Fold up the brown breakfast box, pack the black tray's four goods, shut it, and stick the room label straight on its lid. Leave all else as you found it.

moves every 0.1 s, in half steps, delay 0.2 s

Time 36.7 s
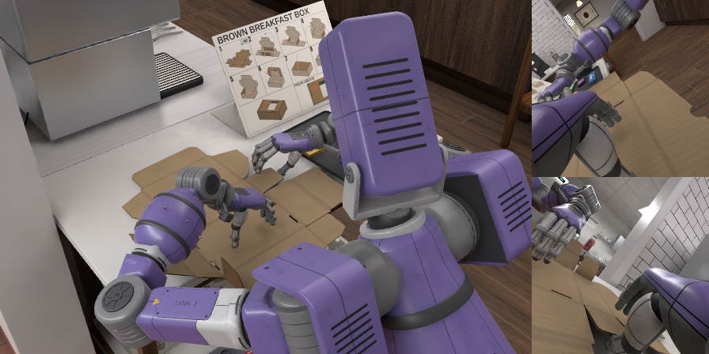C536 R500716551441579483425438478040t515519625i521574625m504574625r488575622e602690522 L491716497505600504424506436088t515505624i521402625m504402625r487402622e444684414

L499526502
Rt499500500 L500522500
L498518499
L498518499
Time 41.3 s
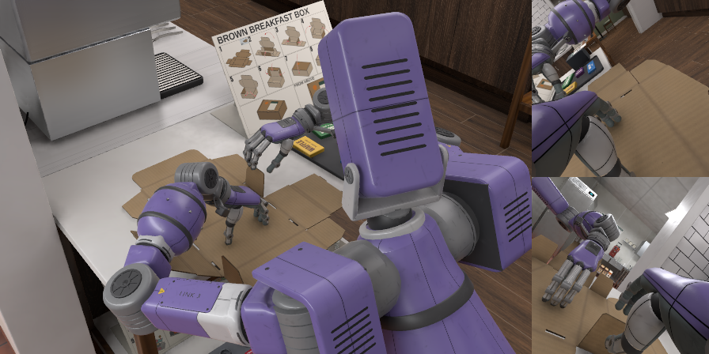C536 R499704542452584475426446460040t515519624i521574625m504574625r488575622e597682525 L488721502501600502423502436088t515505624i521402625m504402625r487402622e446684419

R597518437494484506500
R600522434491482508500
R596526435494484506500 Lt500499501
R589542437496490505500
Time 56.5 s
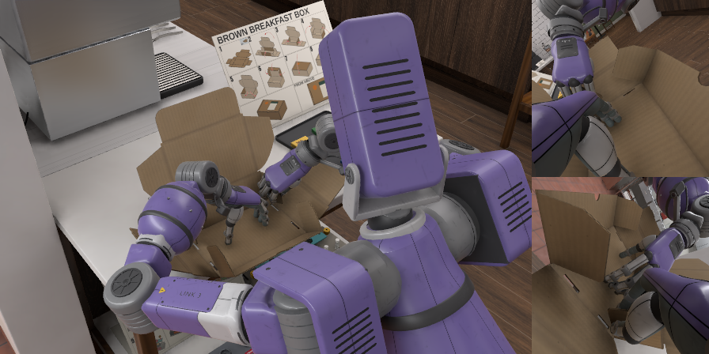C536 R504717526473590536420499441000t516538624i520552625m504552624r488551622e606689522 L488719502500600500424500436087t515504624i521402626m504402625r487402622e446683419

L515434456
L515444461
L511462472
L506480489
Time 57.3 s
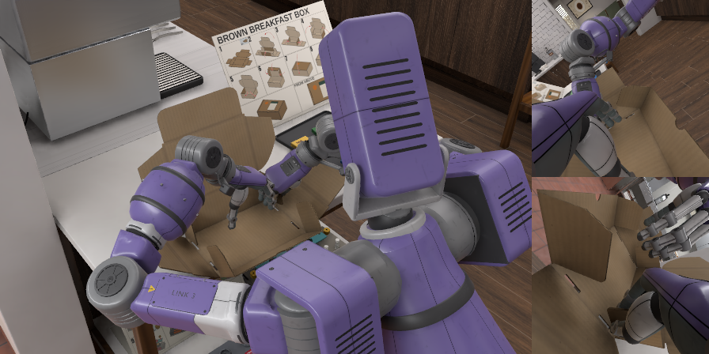C536 R504717526473589536420499440000t516539624i520552625m504552624r488551622e606688522 L491699491500600500424500435088t515504624i521402626m504401625r487402622e442674414

R497504501t500501500i500499500m500499500r500499500 L468530521501502498500e502508501
R497504501t500499500i500501500m500501500r500501500 L454542531501504498500e504514501
Rt500499500i500502500m500502500r500502500 L446550535503506499500e506520506
R500502500t501499500i500503500m500503500r500503500 L452560530
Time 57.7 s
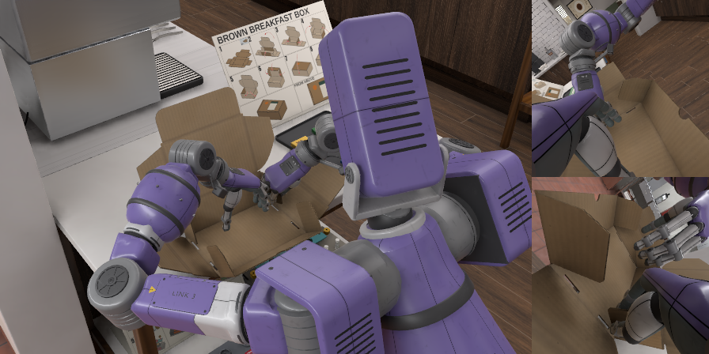C536 R504716526474590535419500441000t515537624i520552625m504552624r487552622e606688522 L487703494501600500423501436088t515504624i521402626m504401625r487402622e442675414

R500496500t500494500i500508500m500507500r500509500 L458566524501502498500
R500474500t500492500i500511500m500510501r501508499 L477558513500502500500
R500452500t500491500m500509501r500509500 L492548504
R501426498t500495500i501505501r500507500 L500534500
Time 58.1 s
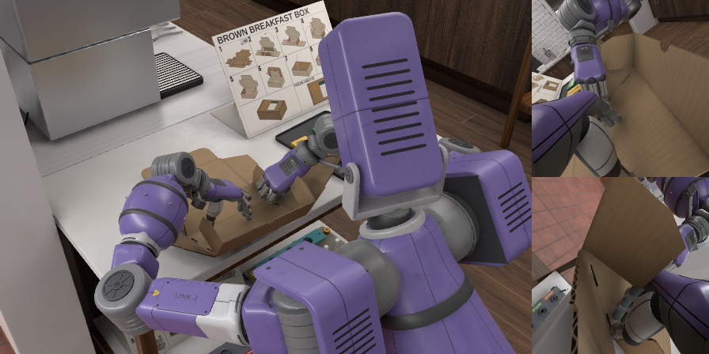C536 R504716526474590535419500441009t515534624i520558625m504558624r487558622e606688522 L477715500503600501421503438088t515504624i521402626m504401625r487402622e444680415

R501414496t500499500 L500520500
R501414496r500502500 L500514500
R503428497 L500514500
R503460499 L499514497
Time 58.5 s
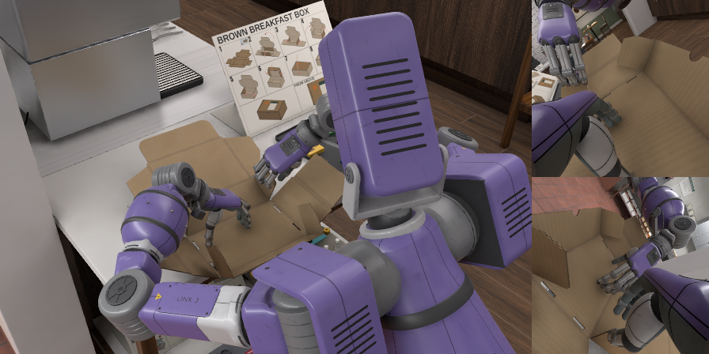C536 R504700526474590535419500441022t515528624i521565626m504565625r488566622e603683524 L477721500502600501421502439088t515505624i521402626m504401625r487402622e445684415

L499514497
L499514497501500498500m500500501
R497502501 Lt501498501
R497500501499500497500t500499500i500501499m500501500r500501500
R497492508490502492500
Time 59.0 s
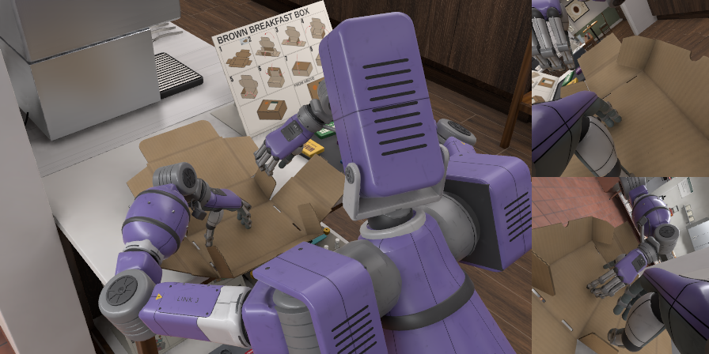C536 R505693525474590535419500441022t515528624i521565626m504565625r488566622e601679525 L477721500501600502421502439089t515506624i521402626m504402625r487402622e445684415

R496484513478504484500i500501500m500501500
R494474517466508476500 Lm500499501
R493474521459508472500
R487500532466508476500 Lt501497501
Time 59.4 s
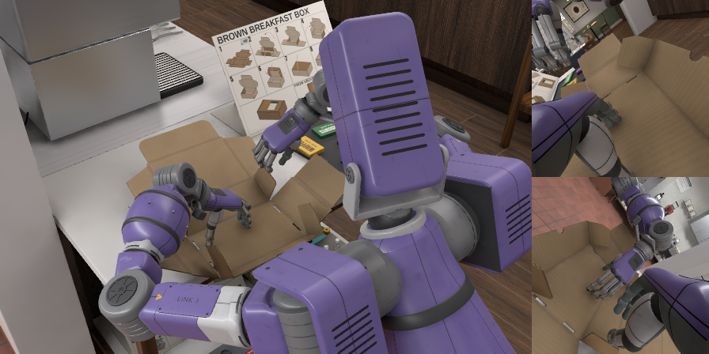C536 R505691526482595526418500442023t515528624i521566625m504566625r488567622e598677526 L477721500501600502421502439089t515506624i521402626m504402625r487402622e445684415

R479536537478504484500t500502500i500498500m500498500r500498500 Lm500499500
R478572535490502492500t500506499i500496499e478518495
R480592527t500502500i500498500r500498500
R490590518t500501500i500499500r500496500 Lt501497500
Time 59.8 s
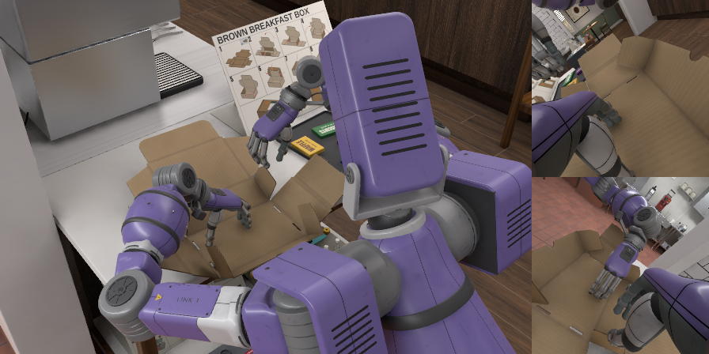C536 R502693532497600504416500446021t515529624i521565625m504565625r488566622e587675527 L477721500501600502421502439088t515505625i521402626m504402626r487402622e445684415

R496574507t501508498i500495499m500497499r500494500
R497542501t500503500i500496500m500495500r500496500
Ri500496501r500495500 Lt501497500m500499500
Rt499500502i500497501m500496501r500495500
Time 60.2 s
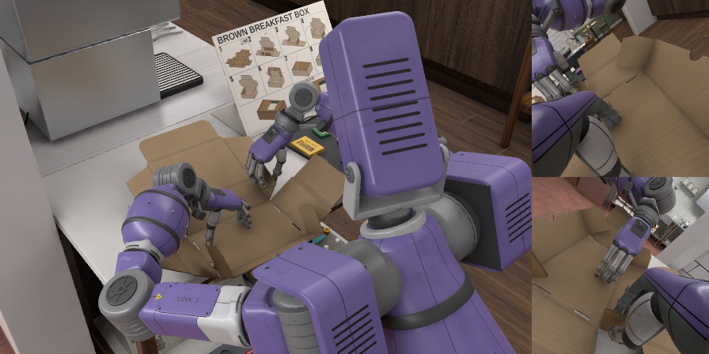C536 R500711535498600504416500446012t516535623i521560625m504563625r488561622e586682525 L477721500501600502421502439088t515505624i521402626m504402625r487402622e445684415

Rt500502501i500495500m500495500r500495500
R499500502t500504500i500493499m500495500r500495500
Rt500506500i500494500m500494500r500495500 Lt501496501
Ri500496500m500495500
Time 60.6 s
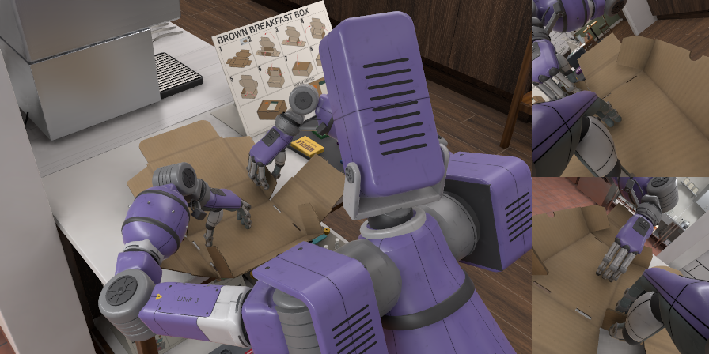C536 R500711535498600504416500446006t515536625i521556626m504556625r488555622e586682525 L477721500501600502421502439089t515505624i521402626m504401625r487402622e445684415

Rt500507497i499497498m500499499
Rt502517493i499493496m501498497r501496498
Rt503526488i499488494m501495496r501494497
Rt503524489 Lt501496501
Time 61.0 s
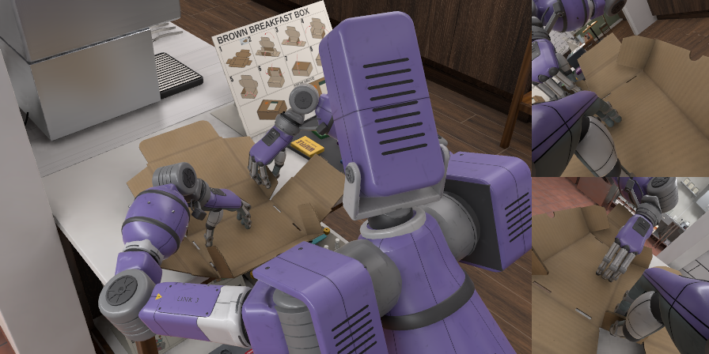C536 R500711535498600504416500446000t515537625i521552625m504553625r487553623e586682525 L477721500501600502421502439089t515505624i521402626m504401625r487402622e445684415

Ri499487494m500493497 Lm499499501
L499518497
R500500500m500494497 L499520497
R504500493505502504500
R508500488514502509500
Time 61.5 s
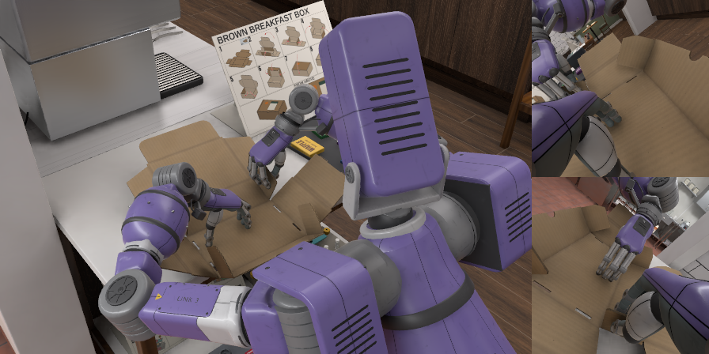C536 R500711535497600504416500446000t515539624i522551625m504553625r487553622e586682525 L477721500501600502421502439088t515505624i521402626m504401625r487402622e445684415

R515502482521500513500 Lt501495502
R516504476523500514500
R518508472523500514500 L498522499
R518512472521502513500
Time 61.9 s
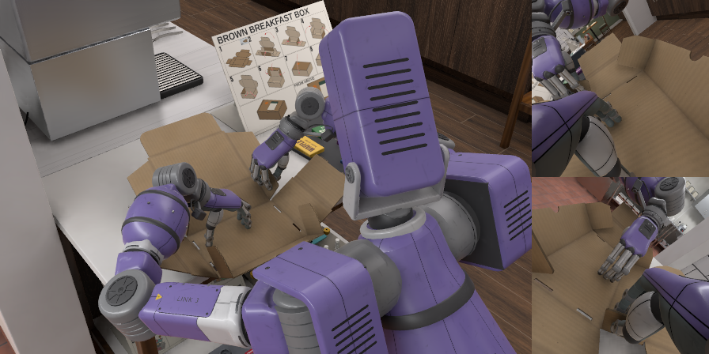C536 R502711533491599514416500446000t515539624i522551625m504553624r487553622e592684525 L477721500501600502421502439088t515505624i521402626m504402625r487402622e445684415

R516516476517500512500
R516520476512500508500 Lt501495500m499500500
R514526477509500505500
R513530479507500504500t505524490m501496499r501496498
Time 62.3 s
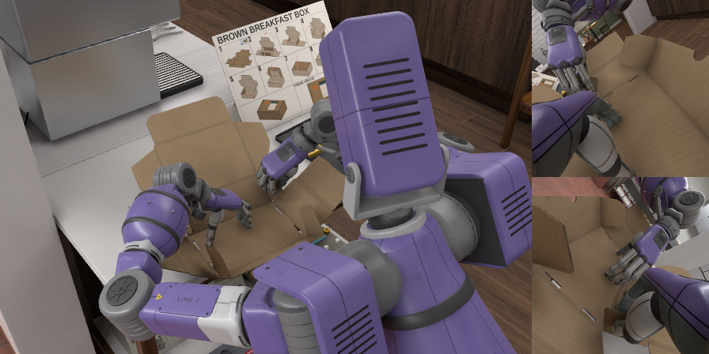C536 R504712528481594530416500446000t515539624i522551625m504552624r487552622e602686523 L477721500501600502421502439089t515505625i521402626m505401625r487402622e445684415

R512530483506500502500e525504494 Lt501494500m498500501
R508528488504500501500
R504528495 Lm498501501
R503530499 L498518499t502493501
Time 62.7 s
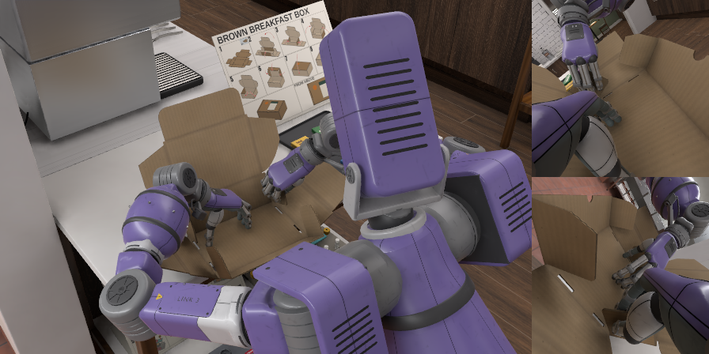C536 R507714524476590537416500446000t513539624i522551625m504552624r488552621e608687522 L477721500501600502421502439089t515506624i521402626m504401625r487402622e445684416

L498506499
Rt507524490r500497499 L499486497t502494502m499502501
L507454492
L519424481500500500500t500501501m501501500e486462491
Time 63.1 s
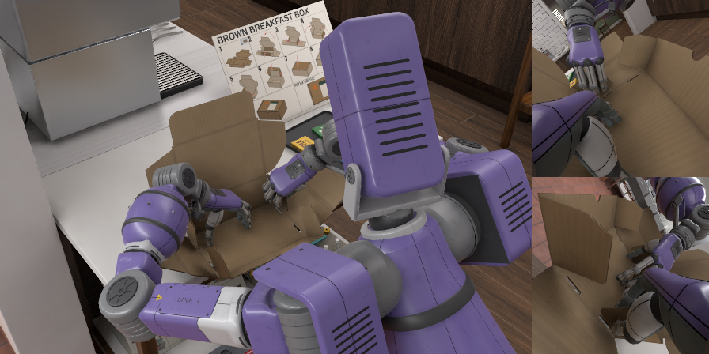C536 R507716523475589538416499446000t514539624i522552625m505552624r488552621e610688521 L477721500501600502421502439088t514504624i521402626m503400625r487402622e445684415

L540422469t499504499m501500499
Ri497486494 L556432464497502501500t499504499
L560446465497504501500t499503499
L551458473
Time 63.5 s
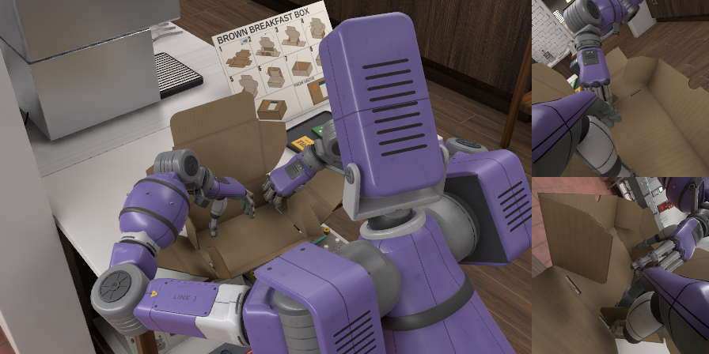C536 R507716523475589538416499446000t514540624i522552625m505552624r487552621e610688521 L482708496501600502421502439085t516502625i521402626m503402626r487402622e443678414

L530476485498502499500
hold
Rt508522490i502484493m500495497 L500500500
hold
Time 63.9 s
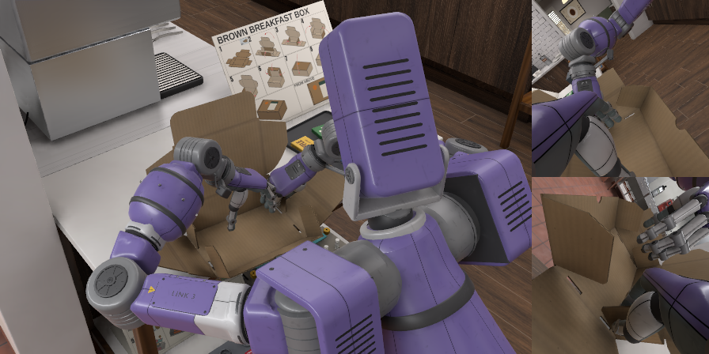C536 R507716523475589538416499446000t514541623i518553625m505553625r487552621e610688521 L492699489500600501420500441087t515504624i521402626m504402625r487402622e442674414

R503516505499502497500 L499502502
hold
hold
hold
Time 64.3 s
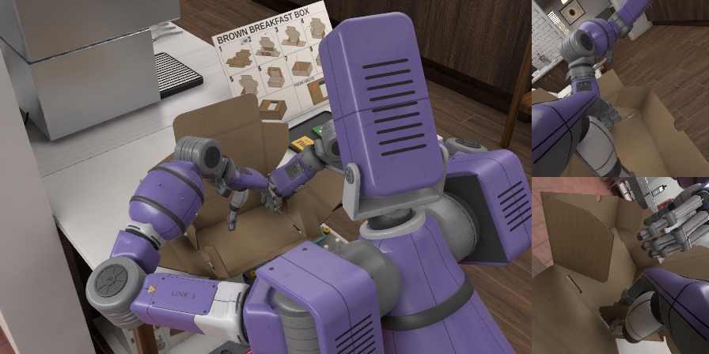C536 R507717523475589538416499446000t517540624i525552625m504553624r487552621e610688521 L492699489500600500419501441088t515505624i521402626m504402625r487402622e442674414

R501518503t505525489i494483492r501496498 L516500482500504500500t500495500i500504500m500505500r500504500
R501522503t505526488i494482491m500495498 L534498461500510500500
R501522504 L551498443500514500500t500498500i500499500m500501500e492494478
R502520507r500497499 L561498432500516500500t500491500i500504500m500503500e494496479
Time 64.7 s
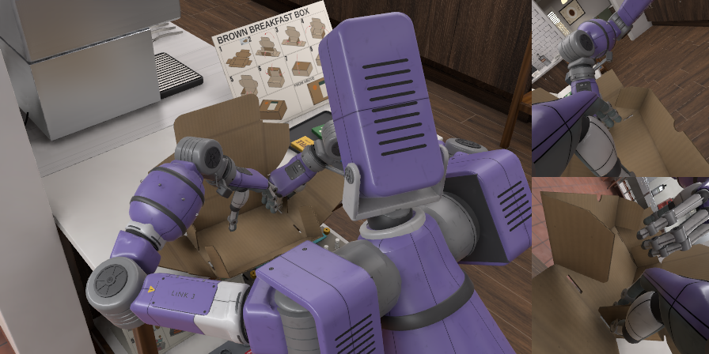C536 R507717523475589538416499446000t516540624i524552625m504552624r488552621e610688521 L493699488501600500419501442085t515503624i521403626m504403625r487403622e442675413

L565498425498518499500t500499500i500502500m500501500r500501500e497502484
L564504429498516499500t500501500e499504491
L563530449498512499500m500499500e504514501
L555556474
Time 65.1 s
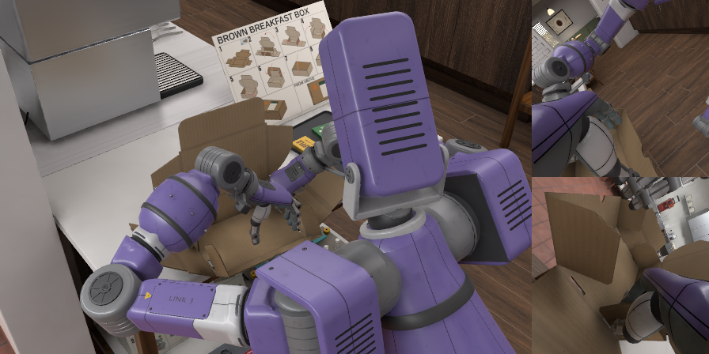C536 R507718523475589538416499446000t515540623i521553625m504552624r487552621e610688521 L505698474500600501413500451073t515496625i521408626m504407625r487406622e441674409

L532570492498502499500
L510568501
L494540511
R500514506 L487510521
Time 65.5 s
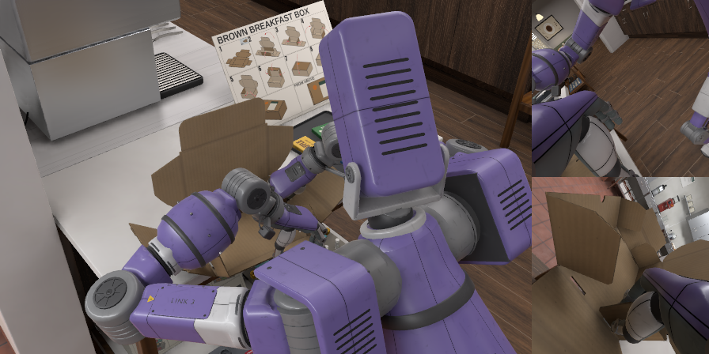C536 R507718523475589538416499446000t515540623i521553625m504553624r487552621e610688521 L516708466500600500410500456078t515499625i521407626m504407625r487406622e442680409

R496514513499498497500 L485488533500494500500
R489514521499494497500 L485480544500488500500
R483514526499492497500 L482478553500484500500
R480514527499490497500 L478480560502482501500
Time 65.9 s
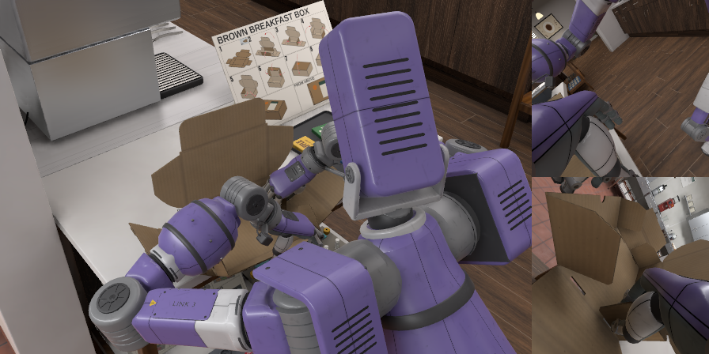C536 R507718524475589538416500446000t515540623i521553625m504552624r487551621e609688521 L515712470500600500411500455078t515499625i521407626m504407625r488406622e443682410

R480514527499490497500 L473488563502482501500
R481512525498490499500 L472498560500482500500
R485512520496492499500 L477502551500484500500
R489512515500494500500 L482504536500488500500r498500500
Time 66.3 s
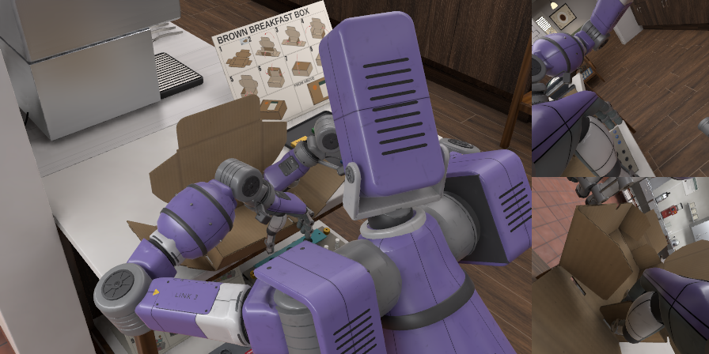C536 R503718529473589536420500440000t515540623i521553625m504552624r488550620e605688522 L511708481500600500417500445078t515499625i521407626m504407625r489406622e444680416

R496514507513498506500 L489504520
R500514500524502516500i499480490m500496499r500499500
R503516497528504522500 L499504502499498502500r497500500
R503516497530504523500 L497504501
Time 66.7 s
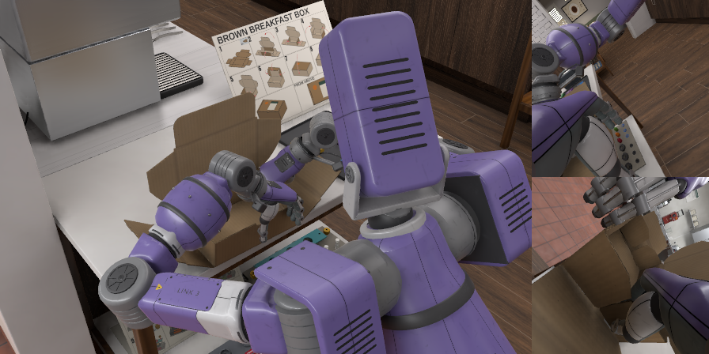C536 R500718532469587538422500437000t516540623i521553625m504552624r488550620e603689522 L507707489501600500421501438078t515500624i521407626m504407625r489406622e445680418

R503516499530504523500 Le497492501
R503514499528504522500
R503514499518502515500r501497499 Lr499501500
Rt503527487i500484492m501493496 L503502499
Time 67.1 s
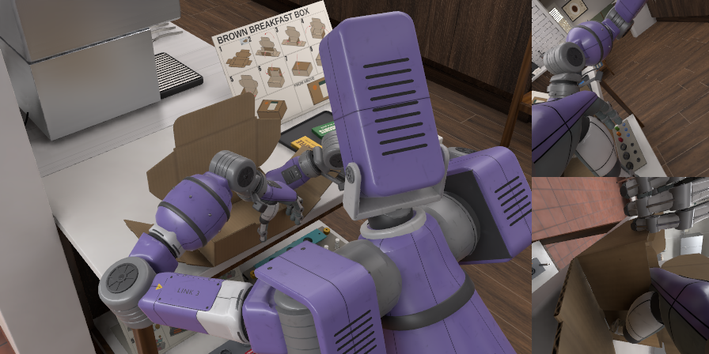C536 R500719532457571556420500440000t515540623i520552625m503552625r487551621e612693519 L507707489500600501422500438078t515500624i521407626m504407625r487405621e445679418

L507504492
L509502480
R503518499 L484502459498498499500r500501500
L451500439499496497500t500498500i500501500m500503500r501504500
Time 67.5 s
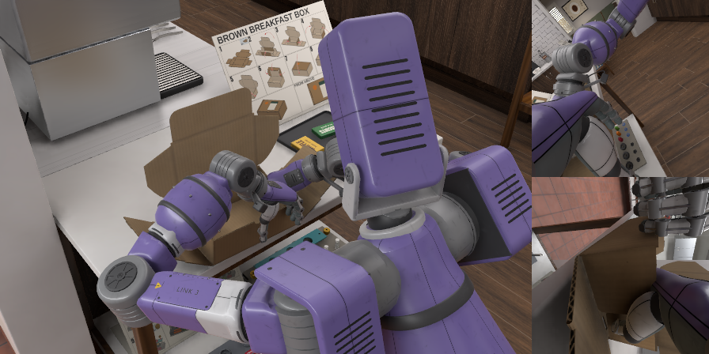C536 R500718532455566560420499440000t514540623i517553625m504552625r488551621e613694518 L507708489500600501422500438078t515500624i521407626m504407625r486406621e444679418

L425500427502494494500t500497500m500501500
L415502421507496492500t500487500i500506500m500504500
L409506419514498484500t500498500i500503500e493488337
L403508419521500475500t500490500i500505500m500505500
